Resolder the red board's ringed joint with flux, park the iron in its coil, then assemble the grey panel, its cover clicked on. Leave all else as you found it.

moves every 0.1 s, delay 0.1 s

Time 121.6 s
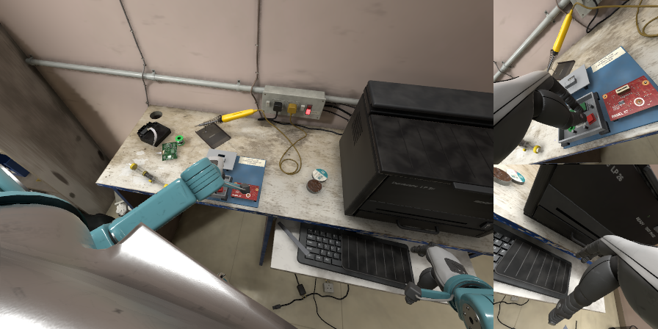C554 R592640276500600500552500586096t515488623i521606624m504606625e578605183 L475643337499600502510502401000t515459624i516446626m507456574e418608270 E531553

Lm500500498
hold
L500500500m500500498
L500500500500506500500t500499500i500501500m500500499
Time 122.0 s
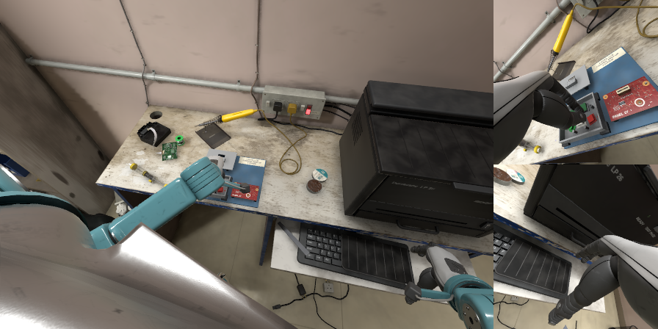C554 R592640276500600500552500586096t515488623i521606624m504606625e578605183 L475643337499600502510502401000t515459624i516446625m507456573e418608270 E531553

L500500500500514500500t500504500i499496500m500500501
L500500500500524501500t500508500i499493500m500500502
L500500500500533501500t500509500i499493500
L500500500500538500500t500506500
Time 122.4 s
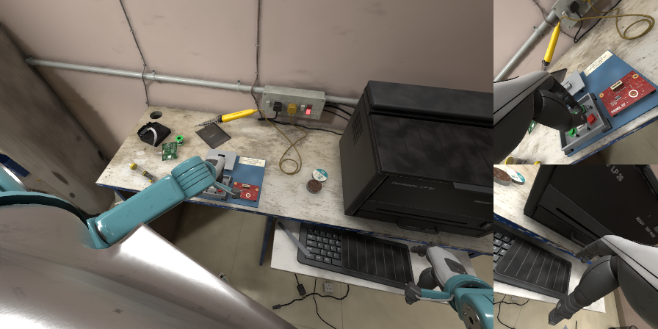C554 R596638274500600500552500585096t515488623i521606624m504606625e582603181 L480641337499600503477502403002t515465624i516441625m507456574e411600275 E531553

L500500499499539500500
L500500499499539501500
L500500500499539501500
L500500500499539500500
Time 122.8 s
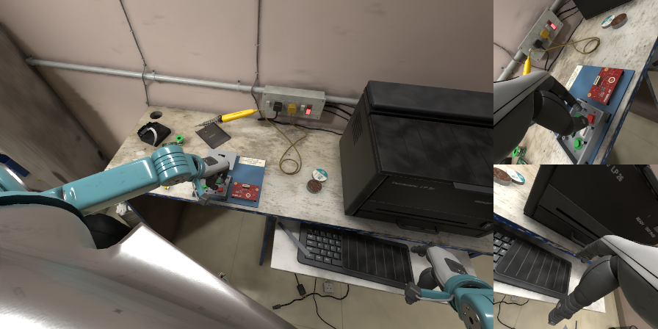C554 R596638274500600500552500585096t515488623i521606624m504606625e582603181 L480641337498600502428501430005t515468624i515439626m507456574e398584288 E531553

L500500500499538500500
L499500501500532500500
L499500501500524500500
L499500500499516501500
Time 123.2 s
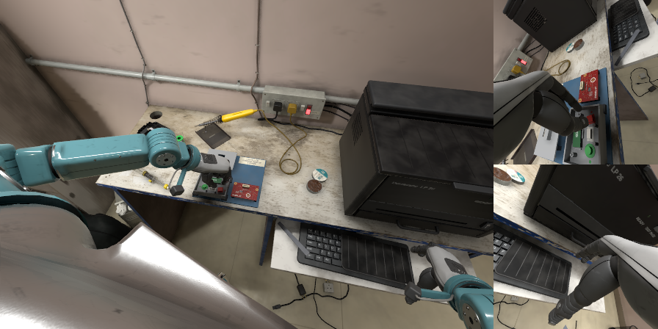C554 R592640276500600500552500586096t515488623i521606624m504606625e578605183 L475643337499600503406500465005t515468624i515439626m507456574e391575298 E531553

L499500499499511503500
L498501498499511505500
L497501497499514507500
L497501497499516508500
